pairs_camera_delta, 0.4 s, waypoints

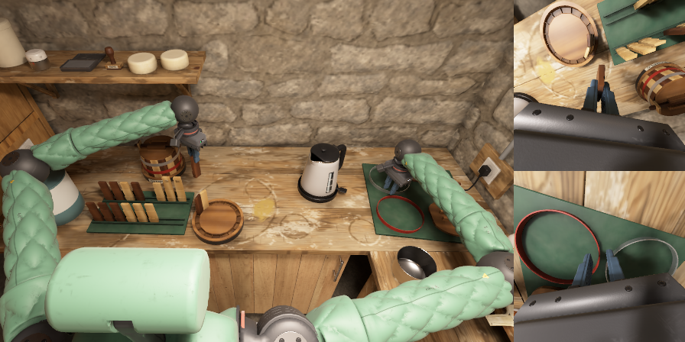R 558 75 1197, 0 71 70, -36 -65 67, 26. L -230 -48 1055, 0 72 70, -82 -40 41, 8. Base. Camera 1873, 0 -71 -70

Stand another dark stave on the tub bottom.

R: position x=-1 y=+0 z=+0 | L: position x=+40 y=+64 z=+49 rotation rx=+0.0 ry=+23.2 rz=+22.3 grip=-8 | base forward=+0 left=+0 turn_left=-0.1
